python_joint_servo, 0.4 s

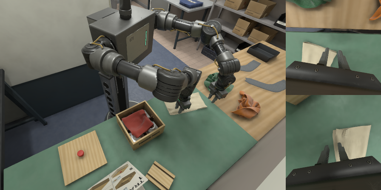R joints 97 5 -115 97 -65 4 127, 486 -56 902, 0 0 -100, -81 58 0, 28. L joints 95 7 -120 59 -66 19 19, 639 152 904, 0 1 -100, 81 -59 0, 28. Torso joints 761. Base. Camera 552 -613 1639, -33 55 -77, 83 56 4
right.servo_j([1.698, 0.086, -2.005, 1.692, -1.141, 0.076, 2.213])
right.gripper.move(0.028)
left.servo_j([1.652, 0.115, -2.100, 1.024, -1.161, 0.329, 0.330])
left.gripper.move(0.028)
torso.move(0.761)
base.move(0.000, 0.000, 0.000)

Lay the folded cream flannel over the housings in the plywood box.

right.servo_j([1.700, 0.095, -2.002, 1.705, -1.138, 0.075, 2.210])
left.servo_j([1.656, 0.122, -2.094, 1.044, -1.164, 0.319, 0.340])
base.move(0.020, 0.001, 0.100)
